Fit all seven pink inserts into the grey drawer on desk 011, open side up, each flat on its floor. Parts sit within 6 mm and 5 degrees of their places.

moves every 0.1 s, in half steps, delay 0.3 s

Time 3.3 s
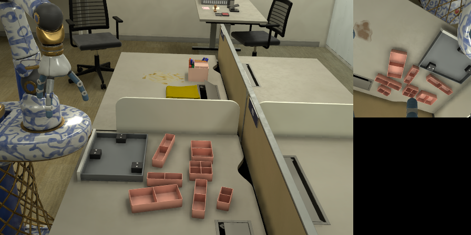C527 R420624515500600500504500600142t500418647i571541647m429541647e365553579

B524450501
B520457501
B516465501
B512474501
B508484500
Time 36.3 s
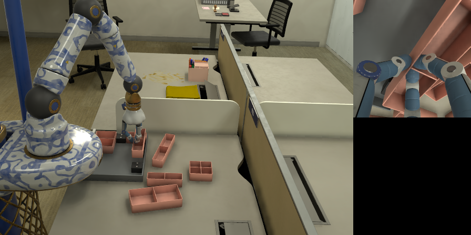C527 R465707606502600502600498503001t500491646i507505646m493504646e430572586

R500512502
R500512502
R500512502
R500516502
R502520500
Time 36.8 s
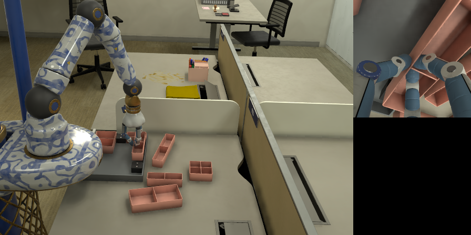C527 R465710606502600501600498503001t500491646i507505646m493504646e431575589

R504524497
R504522497
R502516500
R502510500t501511494i488490491
hold
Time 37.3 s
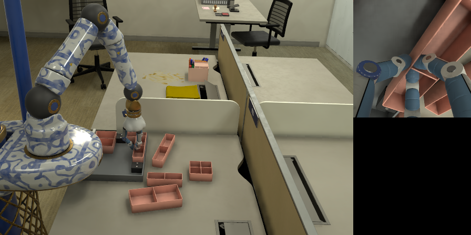C527 R466716606502600501600498503001t500491646i507505646m493504646e436579591

hold
hold
Rt501508496i491493494m509494494
Rt500503499i497498498m503498498
Rt500499500i501500500m499500500
